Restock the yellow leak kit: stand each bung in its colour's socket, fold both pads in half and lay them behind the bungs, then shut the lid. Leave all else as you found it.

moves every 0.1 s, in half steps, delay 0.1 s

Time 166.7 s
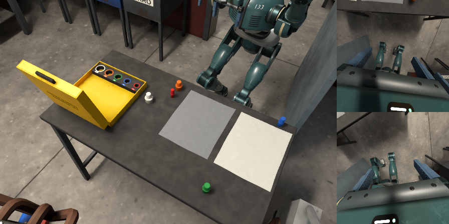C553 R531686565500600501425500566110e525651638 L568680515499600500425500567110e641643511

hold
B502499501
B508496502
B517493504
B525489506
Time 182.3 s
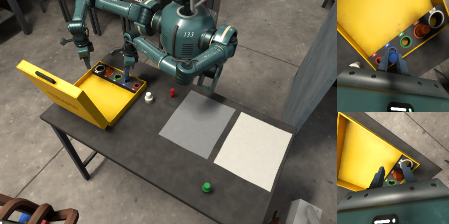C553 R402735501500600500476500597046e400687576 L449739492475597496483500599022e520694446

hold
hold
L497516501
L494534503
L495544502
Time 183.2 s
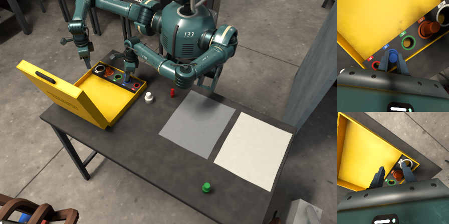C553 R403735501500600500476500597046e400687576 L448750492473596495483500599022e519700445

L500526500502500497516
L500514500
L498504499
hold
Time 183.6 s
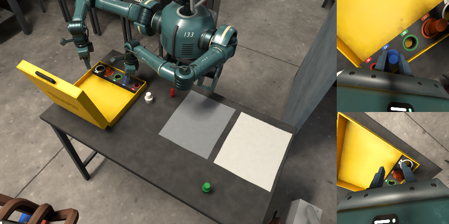C553 R402736501500600500476500597046e400687576 L448752492475597496483500599038e519701445

L500492500
hold
hold
hold
hold
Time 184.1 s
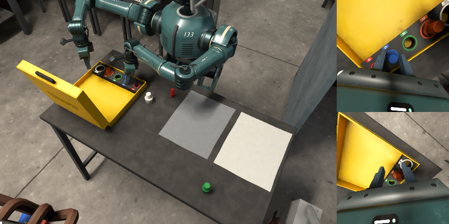C553 R402735501500600500476500597046e400687576 L448751492475597496483500599038e519701445

L500476500
R504500497 L503452495500500500508
R522502489 L518446471499498502500
R545502477 L535454442498494503500
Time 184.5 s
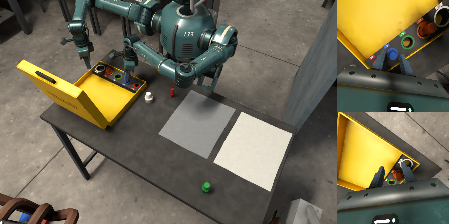C553 R404736500500600500476500597046e400686575 L450743490474597496483500599046e521697444

R571504464e501472457 L550474420498490503500e570484450
R589506456e505462443 L555492410498488503500
R595506453 L557498406498488503500
R598506452 L557500406498490503500
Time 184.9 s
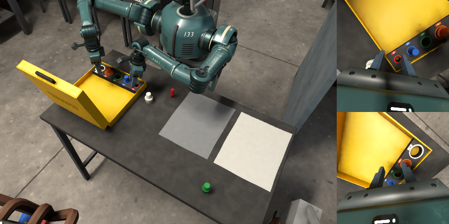C553 R422737491500600500476500597046e401680563 L461739471472596492475501597046e538696433

R598504452500500500500 L557500406498490503500
R598506452e524466413 L557500406498488503500
R599506450e531464412 L557500406498488503500
R597506449e537470410 L557500406495490504500
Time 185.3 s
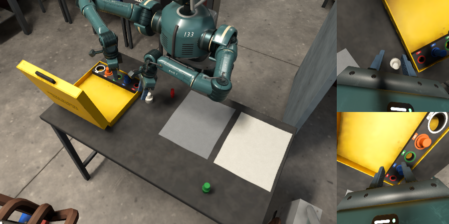C553 R443738480500600500476500597046e406672545 L474739450469595488467501594046e558699426

R596504451e544476410 L557498406495490504500
R598506452500500500500e550480411 L557498406498488503500
R598506452e555484414 L557500406498488503500
R593506453e557490419 L557500406498488503500
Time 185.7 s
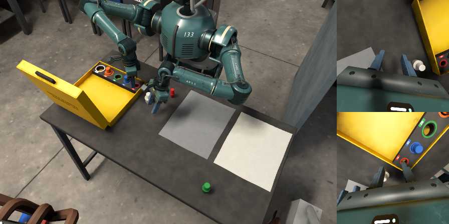C553 R465739470499600501476499597046e417667525 L486739430467593484459502591046e577701424

R573504463e548494440 L557500406498488503500
R551504474e534496460 L556500408497490505500
R526502487 L556500408497490505500
L557498406498488503500
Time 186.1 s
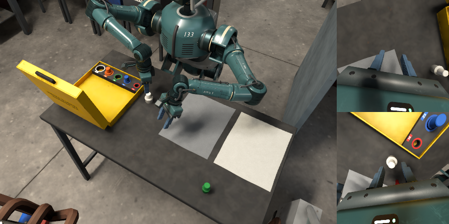C553 R477740464500600501476499597046e425666515 L499739409465592479452502588046e591703427

L557498406498488503500
L556498408495488504500
R500500500 L559500407495488504500e533500511
L559500407498490503500e526500510
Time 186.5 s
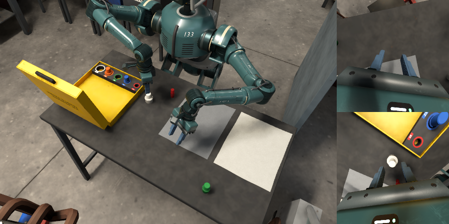C553 R477740464500600500476500597046e425666515 L511739389465590474444502583046e600704429

L557500406498490503500e517502507
L557500406497488505500e508504502
L557496406497488505500e502502501
L558498409497488505500e497500498
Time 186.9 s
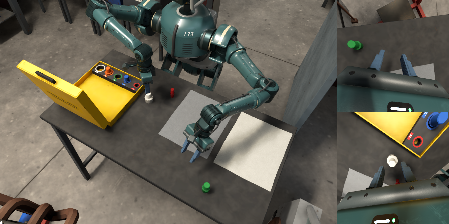C553 R477740464500600500476500597046e425666515 L524738368464589471438500578046e602705430

L556498408495488504500e490498497
L554498411496490503500
L544500430496492503500
L529500452499494502500
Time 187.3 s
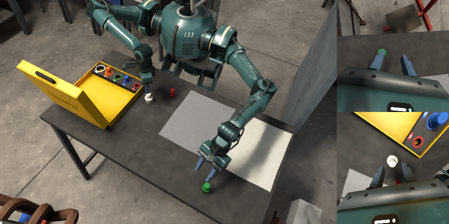C553 R477740464500600500476500597046e425667515 L536738350464587466432500573046e598704429

L514500476499496502500
L502500492
R500500500
hold
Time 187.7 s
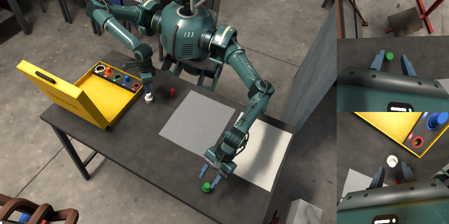C553 R477740464500600500476500597046e425667515 L537738347463586465431500572046e597705428

R500502500 L500500500
R507514499
R515528497
R513542498
R505550498
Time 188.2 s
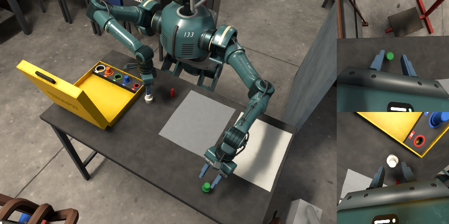C553 R479744464500600500476500597046e426669513 L537738347464586465431500572046e597705428

R500546500
R498534499500500500460
R500520500500500500460
R500510500500500500460
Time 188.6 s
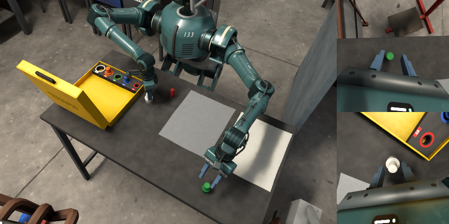C553 R479753464500600501476499597041e426672510 L537738347464586465431500572046e597705428

R500504500500500500463
hold
hold
hold
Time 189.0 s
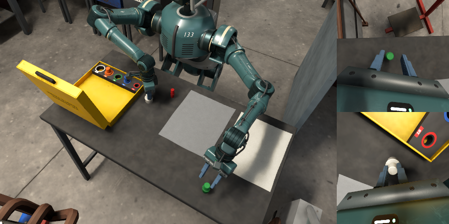C553 R479753464500600501476499597021e426672510 L537738347464586465431500572046e597705428

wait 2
R500476500e502482508
R499448502
R495420504
R486410513
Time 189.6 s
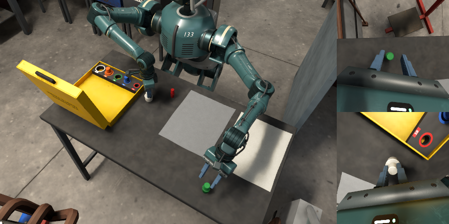C553 R479746464500600500476499597021e426668513 L537738347464586465431500572046e597704428

R458430534
R430462555500500500500e448490581
R415486565e439502592
R412498567e440514595
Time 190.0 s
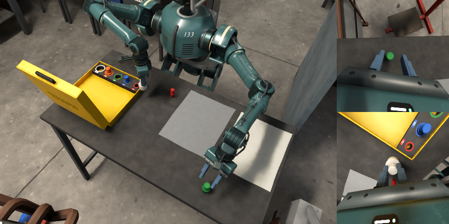C553 R468733472500600500476500597021e416665529 L537738347464586465431500572046e597704428

R412504567e445524598
R412504567e452530602
R412502567e460534604
R412502567500500500500
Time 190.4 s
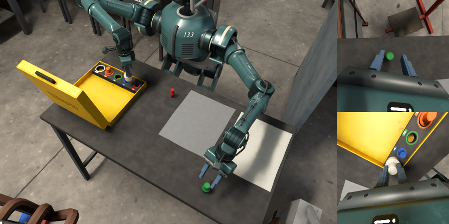C553 R449734487500600500476500597021e405671552 L537738347464586465431500572046e597704428

R412502567
R412502567
R412502567
R412504567e501556588
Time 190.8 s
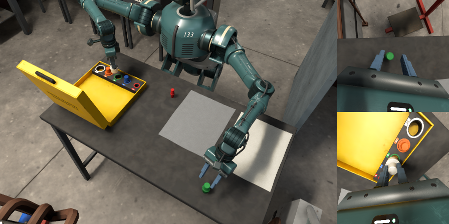C553 R430734501501600499476501597021e401684574 L537738347463586465431500572046e597705428

R414508564e507556582
R419516558e509558569
R447530537
R478540515
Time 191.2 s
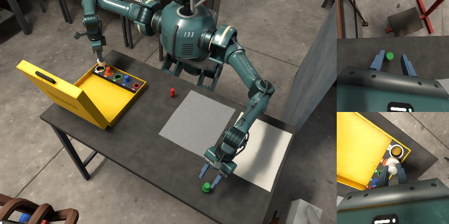C553 R412737515501600499476501597021e402696589 L537738347464586465431500572046e597704428

R495528502
hold
R500500500
R500500500
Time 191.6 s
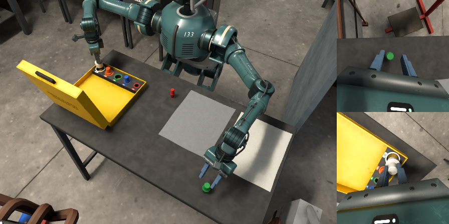C553 R411741515500600500476500597021e402697589 L537738347464586465431500572046e597704428

R500502500 L500502500
R498516499 L501512498
R497532498 L502526497
R497542498 L503540495501500498500
R499544497 L502546497
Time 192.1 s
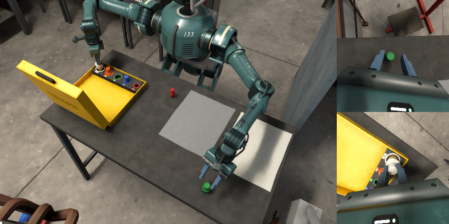C553 R410746515500600500476500597021e402698590 L538742346464586465431500572046e597706428

R500542500 L501540498
R500534500 L500530500500500500460
R500522500 L500518500500500500460
R500522500498502499516 L498512499500500500460
